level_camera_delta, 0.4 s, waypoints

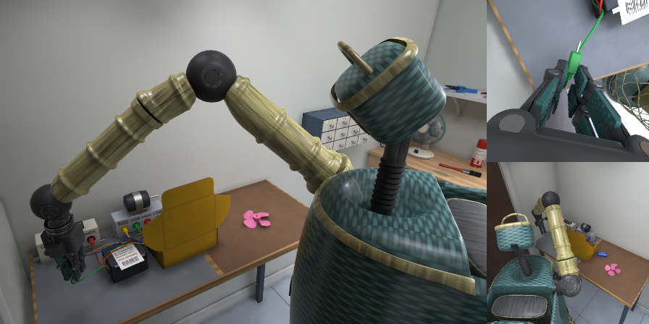R -444 646 667, 0 100 9, 100 0 -2, 13. Base. Camera 820, 1 42 91, 100 -3 0

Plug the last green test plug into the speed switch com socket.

R404529565502448501488 B500500500
